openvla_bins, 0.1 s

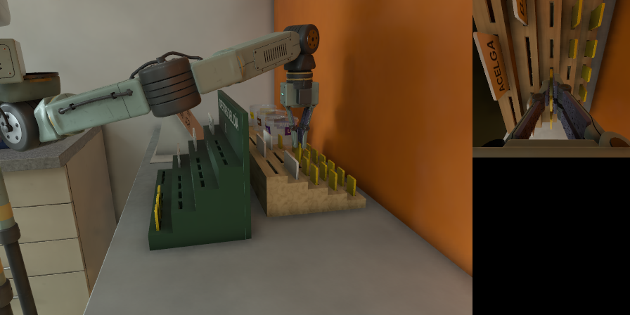R 160 -44 898, 3 95 30, 99 -7 12, 4. Base. Camera 359, -4 -95 -30

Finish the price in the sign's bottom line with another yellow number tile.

127 118 126 128 128 128 0 128 128 128
